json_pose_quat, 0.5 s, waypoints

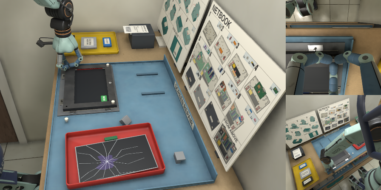R 295 312 27, 1 1 -100, 59 81 1, 6, tips 0 -11 131, 10 6 132, -9 6 132. Base. Camera 297 -645 662, 25 73 -64, 96 -28 6
{"arm": {"position": [0.295, 0.312, 0.027], "rotation": [0.004, 0.310, 0.951, 0.004], "gripper": 0.006, "thumb": [0.000, -0.011, 0.131], "index": [0.010, 0.006, 0.132], "middle": [-0.009, 0.006, 0.132]}, "base": [0.000, 0.000, 0.000]}

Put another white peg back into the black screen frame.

{"arm": {"position": [0.295, 0.311, 0.027], "rotation": [0.002, 0.310, 0.951, 0.002], "gripper": 0.007, "thumb": [0.000, -0.013, 0.132], "index": [0.011, 0.007, 0.132], "middle": [-0.011, 0.007, 0.132]}}
